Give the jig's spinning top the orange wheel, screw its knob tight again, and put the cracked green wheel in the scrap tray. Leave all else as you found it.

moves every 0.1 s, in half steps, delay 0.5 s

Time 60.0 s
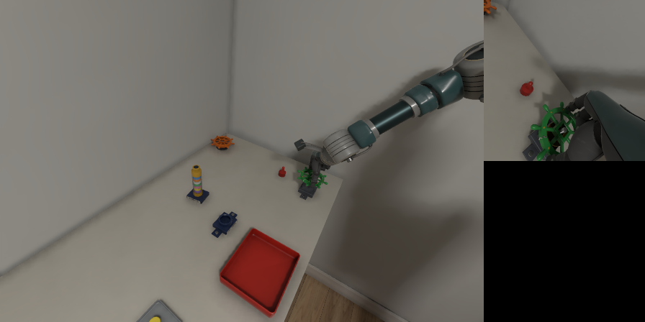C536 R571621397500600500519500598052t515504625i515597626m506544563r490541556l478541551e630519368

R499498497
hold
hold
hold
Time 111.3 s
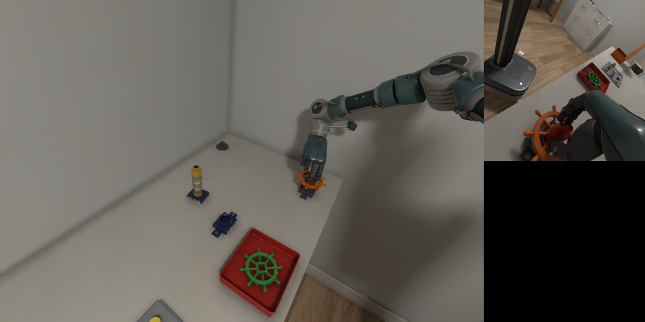C536 R571620397500600500496500400040t516519624i524574626m506574625r490542558l479540553e616531371

R501498498501372498500r500500502
R501498498502372501500r500500502l500500502
R501496498502374501500
R503496499503374499500t500502500i500498500m500499500l500500501
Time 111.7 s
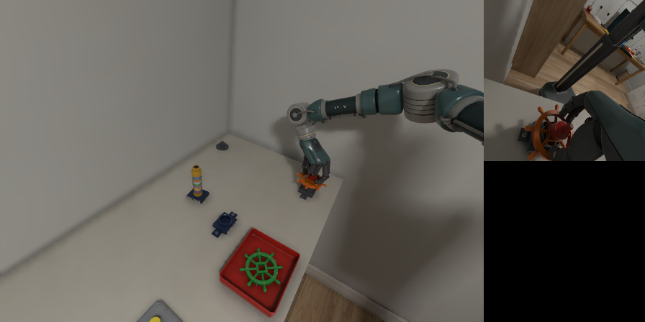C536 R571620397500600500575500434045t515517624i524577626m506577625r490541563l478539557e611537371

R501498496501374498500t500507499i499496499m500497499r500500499l501500499e541446492
R501498496500374500500t500505500i500495500m500495500r499500500l501500500
R501498496500374500500i500497500m500498500
R503498497502374501500l500500501e543426477
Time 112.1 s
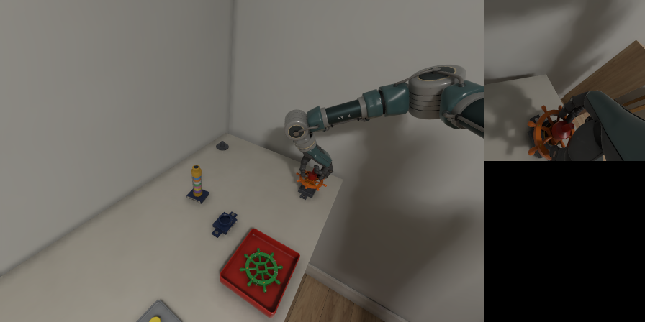C536 R571620398500600500598500519045t515517624i524577626m506577625r490540566l478539559e615532371

R501498496502376501500t500503500i500495500m500495500
R501498496500402500500t500504500i500494500m500495500r501500500
R503498497500448500500t500504500
Rt500504500i500494500m501495500
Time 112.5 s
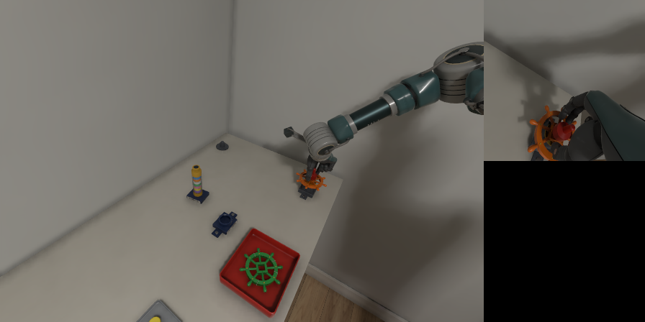C536 R571620397500600500536500593036t515522624i524573626m506573625r490540566l479539559e623519369

Rt500504500i500499500
Rt500504500m500501500
Rt500502499i499497499m500499499
Rt500507498i499493498m500496498r500500498l500500499
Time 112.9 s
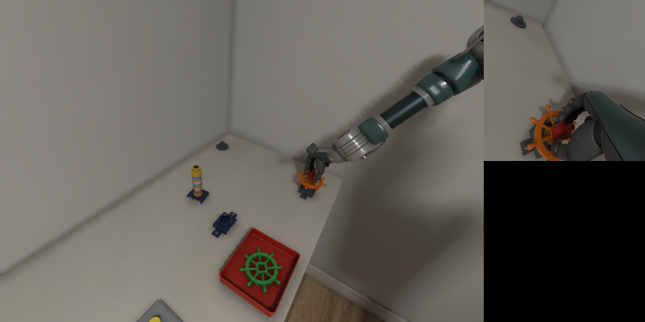C536 R571620397501600500481500598028t515525624i524568626m506569625r490540566l479539560e629508365

Rt501511497i499491498m500492498r500500497l501500497
Rt501509498i499494499m500494499
R500498500500528500500m500496499r500500497l501500497
R500498500500576500500r500500497l500500497
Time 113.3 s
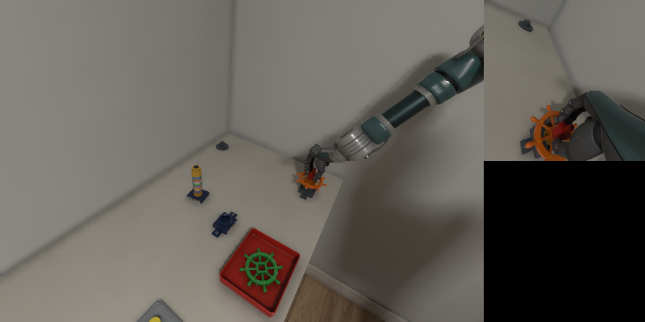C536 R571620397500600500481500598025t515527624i524566626m506568625r490540566l479539560e629508364

R498498499500612500500t501510497m499496498
R500498500500624500500t502512497i499494498m499495498r499500497l500500498
R500500500500626500500t502513497m499494498l500501498
R501500498498628499500i499493498m500493498r500501497l500501498
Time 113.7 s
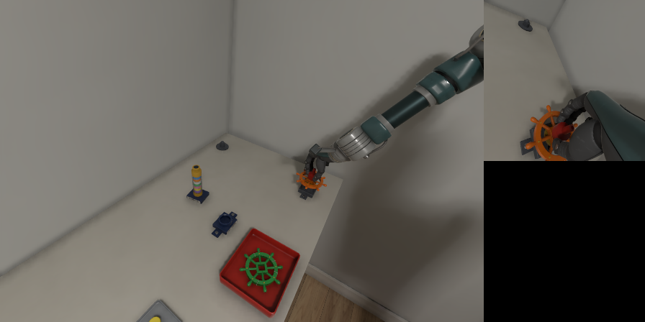C536 R571620397500600500487500599023t515527624i524565626m507566625r491540563l479539557e628509365

R501500496498628499500l500501498
R501500496498628499500r500501498
R501500496500626500500l500501499
R501500496500626500500
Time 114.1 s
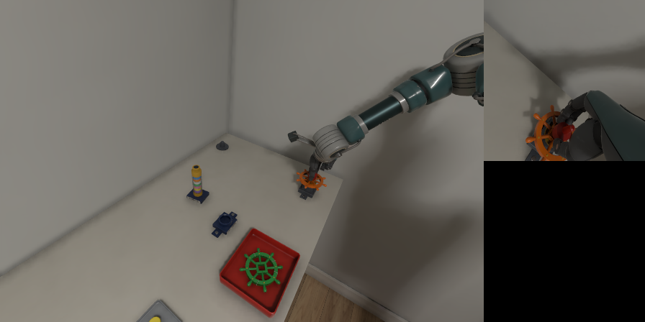C536 R571620398499600501564500577022t514528624i523564625m506566625r490540560l479539554e621522370

R501500496500626500500r500501499l500501499
R501500496498626499500
R501500496500626500500
R501500496499626502500r499501499
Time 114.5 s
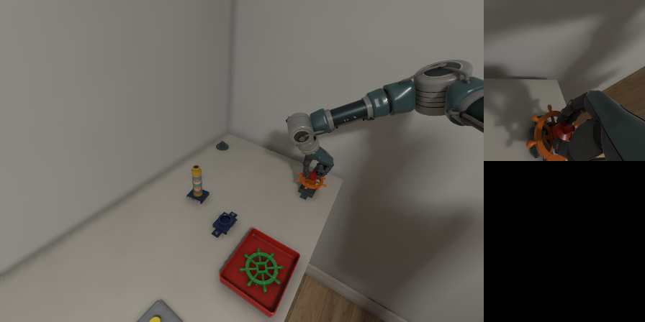C536 R571620398500600500600500497022t514528624i524564625m506566625r490541557l478541552e613534371

R501500496499624502500
R500500496499624502500
R500500496499626502500e541446494
R498500495499626502500
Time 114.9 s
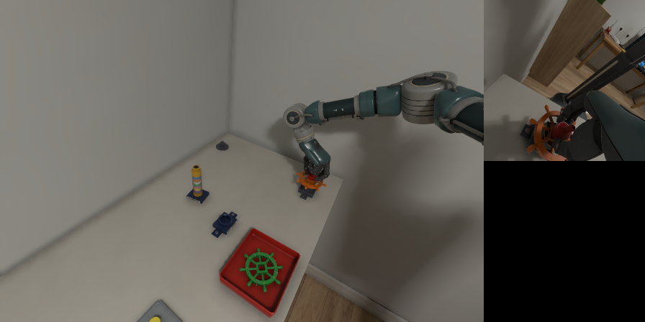C536 R572620398501600500560499420022t515528624i524564625m506566625r490542556l478541551e611537371

R499500497499600502500t502512497i499494499m500495498
R499500497500554500500t502514496i499494498m500494497
Rt501507498i500497499m500497499
Rt500499500i500500499m500499500
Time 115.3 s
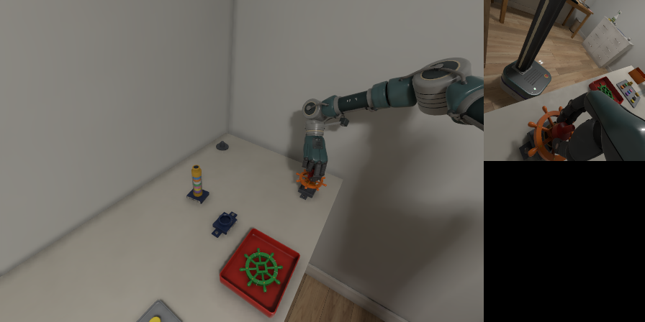C536 R572620398501600500476500403022t515528624i524564625m506566625r490543556l478542551e617528371

Ri500501500m500501500
Rt500499500i500502500m500502500
R499498497499470502500t500499500i500502500m500503500
R499498497499424502500t500498500i500503500m500503500
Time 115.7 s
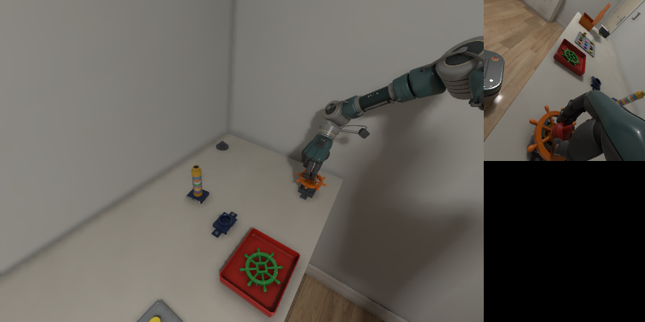C536 R572620398501600500435500424022t515528624i524564625m506566625r490543556l478542551e622520369

R499500497500388500500t500492500i500509500m500508500r500500503l500499503
R501500498501374498500t500491500i500510500m500508500r500499504
R501498498503372499500t500493500r500498507l501498506
R503496499502372501500t500497500l501500504
R501496498501372498500r500500504l500500503
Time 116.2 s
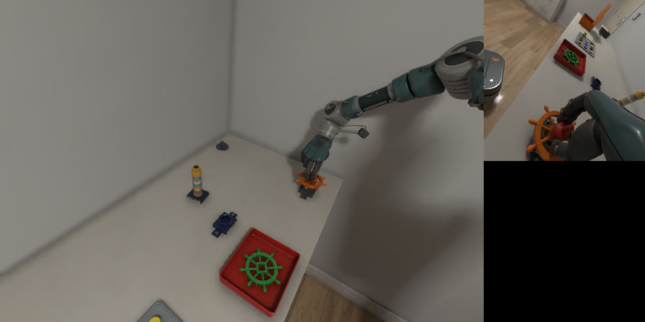C536 R572620398500600500446499416028t516525624i524567625m506568625r490543556l478542551e620524370

R501498498501372498500r500500502l500500502
R501498498503374499500r500500502
R503498499503374499500t500501500
R501496498500374500500r500500502l501500501
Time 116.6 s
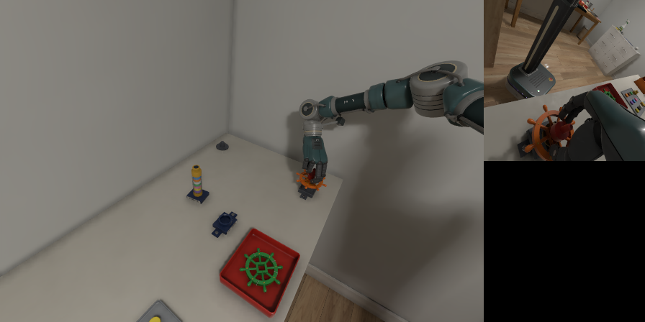C536 R571620398500600500529500404045t515517624i524576625m506576625r490541561l478540555e612535371

R501496498500374500500
R501498498502374501500t500502500i500499500m500499500l501499501e536456496
R501500496503374499500t500507499i499497500m500497499r500500499l500499500
R501498496500374500500t500505500i500495500m500495500r500499500l500500501
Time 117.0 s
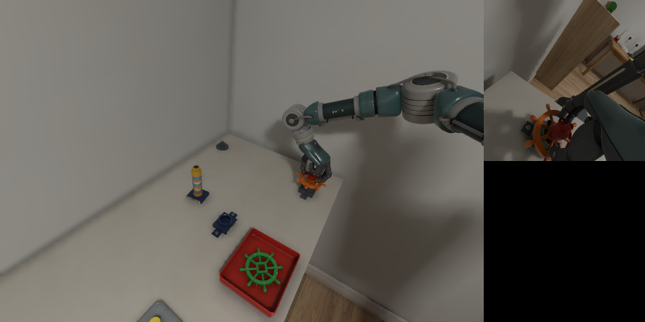C536 R571620398500600500593500463046t515516624i524577625m506577625r490541565l478540558e612536371

R503498497500374500500t500501500i500499500m500499500
R501496496502374501500t500504500i500498500m500497500r500500499l501500499
R501498496502374501500t499503500i500496500m500496500r500501500l501500500e540430474
R501498496500402500500
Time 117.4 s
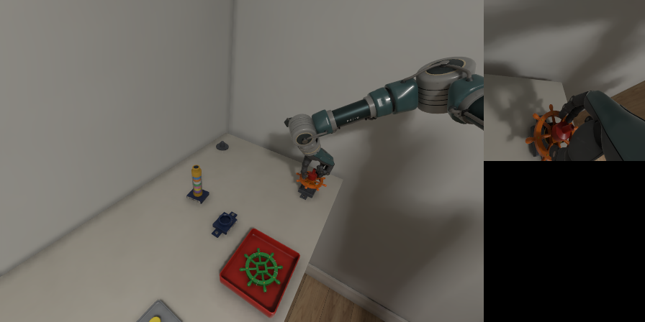C536 R571620398500600500587500550044t515518624i524577625m506576625r490541566l479539559e619527370

R503498499500450500500t500503500i500496500m500496500r500500501
Rt500503500i500496500m500495500
Rt500504500i500496500
Ri500496500m500501500
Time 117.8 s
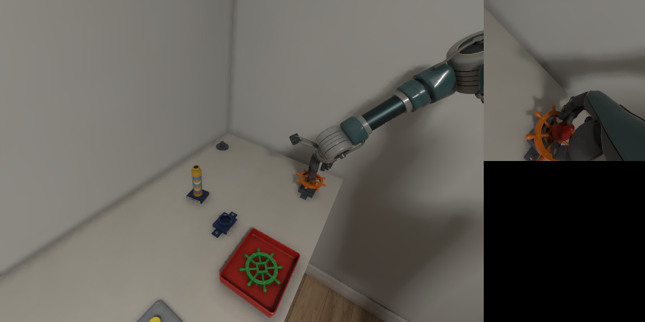C536 R571620397500600500515500599035t516523624i524573625m506573625r490540565l479539559e627511366

Rt500499500i500496500
Rt500502500i500499500m500498500
R499498497499526502500t501507498i499498499m500495499r500500498l500500499
R500498500499574502500r500500497l500500497
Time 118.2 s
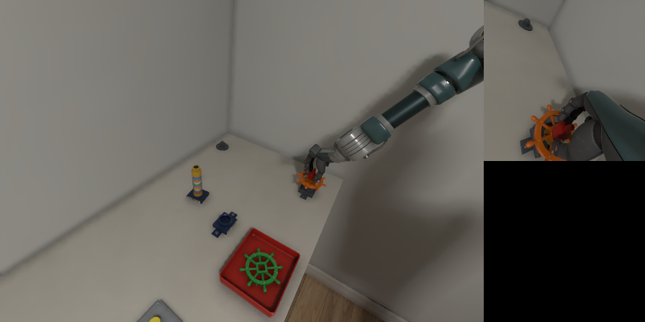C536 R571620397500600500481500598026t515526624i524567625m506568625r490540566l479539560e629508365

R500500500500612500500t501508498i499497499
R500500500501626498500t501509498i500496499m500495498r500500497l501500497
R500500500501628498500t501510498i500495499m499494498r500500497
R501498498498628499500t502511498l501501498
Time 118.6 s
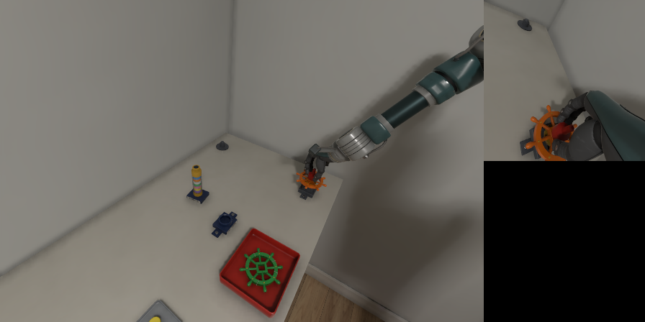C536 R571620397500600500487500599025t515527624i524566625m506567626r490540566l479539560e628509365

R501498498498628499500t502513497i499495499m499493498r500500497l500500498
R501500498500626500500l500500498
R501500496500626500500t502514496i499493498m500492497r500501497l500500498
R501500496500626500500r500501497l500501498
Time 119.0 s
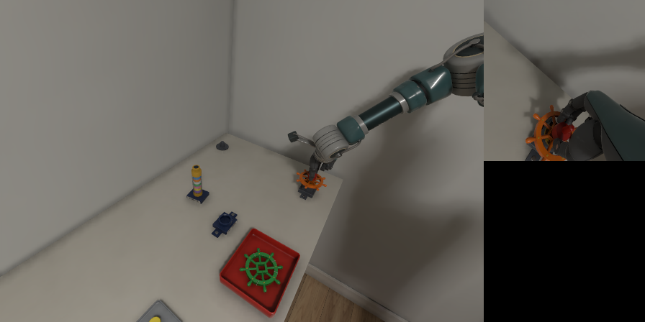C536 R571620398500600501564500577023t514528624i524565625m507567625r490540562l479539556e621522370

R501500496498626499500l500501498
R501500496498626499500
R502500494499626502500r500501499l500501499
R502500494501626503500
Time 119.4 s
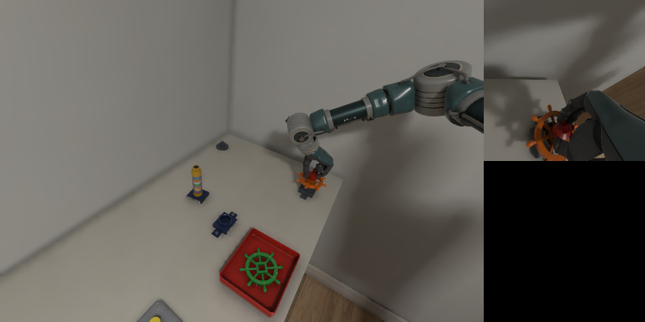C536 R571620398500600501600500497022t515529624i524565625m506567625r490540559l479540553e613534371

R502500494500624500500
R500500496500624500500m500493498r499501499
R500500496499626502500e541446494
R498500495499626502500
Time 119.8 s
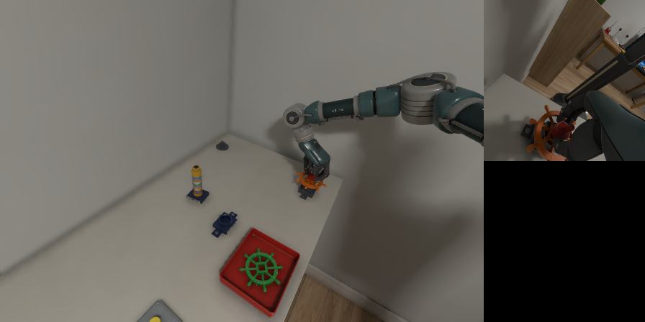C536 R571620398501600500560499420022t515529624i524565625m506566625r490541557l478541552e611537371

R500500496499600502500t501512497m500494498r500501500
R499500497499554502500t501514496m500493498
Rt501507498i499497499m500497499
R497500497t501500500i500501500m500499500r500499500
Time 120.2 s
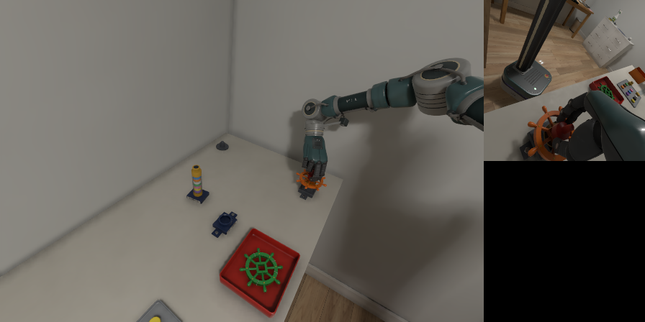C536 R572620398501600500476501403022t515528624i524565625m506566625r490542556l478542551e617528371

Rt500499500m500501500
Rt500499500i500502500m500502500
R499500497500470500500t500499500i500503500m500503500
R499498497500422500500t500498500i500503500m500503500
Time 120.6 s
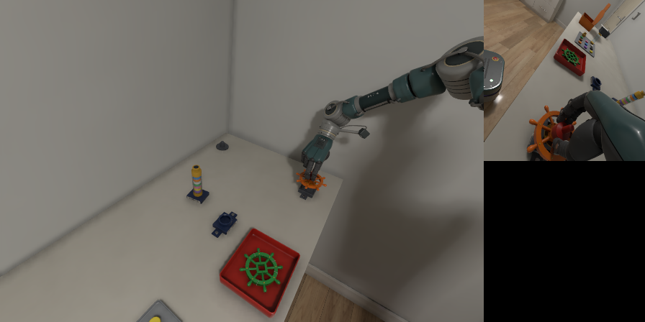C536 R572620398500600500434500424022t515528624i524564625m507566625r490543556l478542551e623520369

R499500497500388500500t500492500i500509500m500508500r500500503l500499501
R501500498500376500500t500492500i500508500m500508500r500499504l501498505
R503498499501374498500i499507500r500499507l500499504
R503496499503372499500l500499503
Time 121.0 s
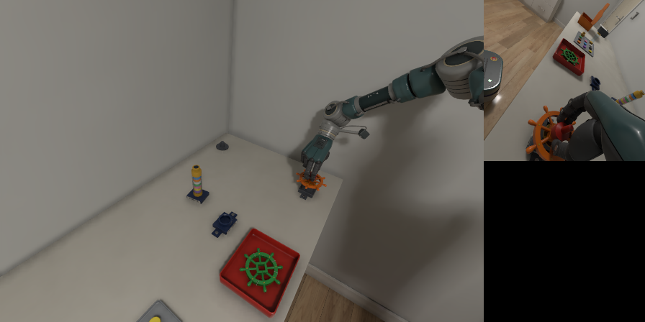C536 R572620397500600500446500416028t516525624i524567625m507568625r490542556l478542551e622521369

R501498498503372499500r500500504l500500502
R501498498501372498500r500500502
R500496500501372498500r500500502l501500502
R501496498500372500500
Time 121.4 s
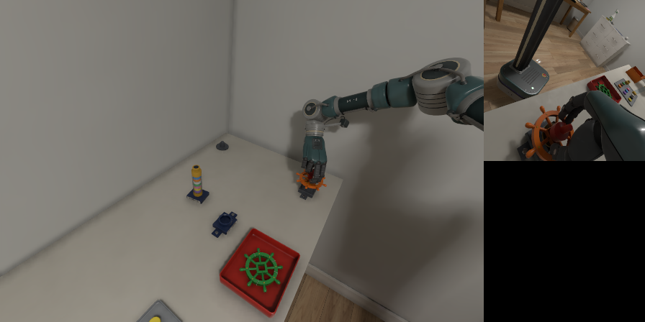C536 R571620397500600499518499402043t515518624i524576625m507576625r490541561l478540555e613534371

R503498499502372501500l500500502
R503498499502374501500r500500501l500500502
R501498498503374499500t500502500m500499500e536456496
R501498496501374498500t500506499i500498500m500497499r500500499l501500500
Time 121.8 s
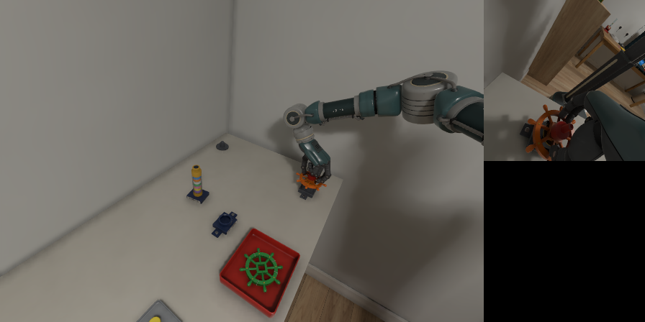C536 R571620397500600500588500453045t515517624i523577625m507577625r490541565l478540557e611537371

R501498496500374500500t499502500i500499500m500498500r500499500l501500500
R503498497500376500500t499503500i500496500m500496500
R501498496502376501500t500503500i500496500m500496500r500500501
R501498496502374501500t500504500m500495500
